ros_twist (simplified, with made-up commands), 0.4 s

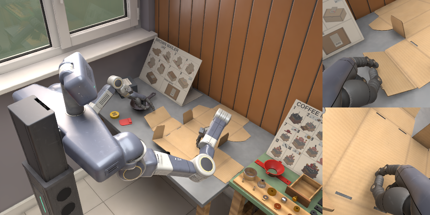R 595 -194 31, -7 -29 -95, 20 93 -30, 0, tips 33 78 94, 29 110 121, 5 40 64, -10 38 59, -22 38 55. L 537 220 68, -9 -33 -94, -98 20 3, 0, tips 33 -78 94, 33 -110 121, 6 -41 64, -10 -38 59, -22 -38 55. Base. Camera -392 -818 1175, 57 55 -61, 70 -72 1

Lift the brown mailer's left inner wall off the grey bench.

right_twist: {linear: {x: 0.000, y: -0.001, z: 0.000}, angular: {x: 0.00, y: 0.00, z: 0.00}}
right_gripper: {position: 0.000}
right_thumb: {thumb_x: 0.000, thumb_y: 0.000, thumb_z: 0.000}
right_index: {index_x: 0.000, index_y: 0.000, index_z: 0.000}
right_middle: {middle_x: 0.000, middle_y: 0.000, middle_z: 0.000}
right_ring: {ring_x: 0.000, ring_y: 0.000, ring_z: 0.000}
right_little: {little_x: 0.000, little_y: 0.000, little_z: 0.000}
left_twist: {linear: {x: 0.003, y: 0.059, z: -0.031}, angular: {x: 0.21, y: -0.01, z: 0.00}}
left_gripper: {position: 0.000}
left_thumb: {thumb_x: 0.000, thumb_y: 0.000, thumb_z: 0.000}
left_index: {index_x: -0.017, index_y: 0.000, index_z: 0.000}
left_middle: {middle_x: 0.000, middle_y: 0.000, middle_z: 0.000}
left_ring: {ring_x: 0.000, ring_y: 0.000, ring_z: 0.000}
left_little: {little_x: 0.000, little_y: 0.000, little_z: 0.000}
cmd_vel: {linear: {x: 0.000, y: 0.000}, angular: {z: -0.002}}
